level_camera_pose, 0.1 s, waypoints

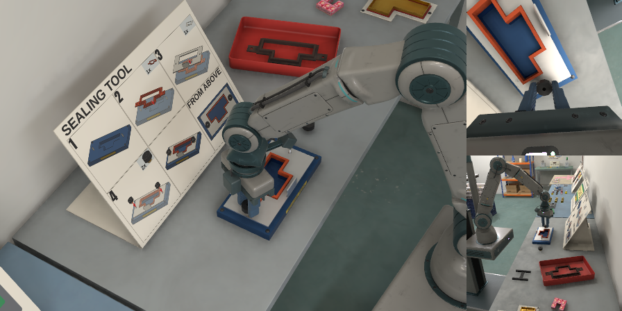R -7 1147 847, 0 100 0, 55 0 -84, 27. Base. Camera 1194, -2 76 65, 100 3 0
R498787462500600500555500416027 B500500500

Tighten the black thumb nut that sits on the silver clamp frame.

R498787462501600500546499411037
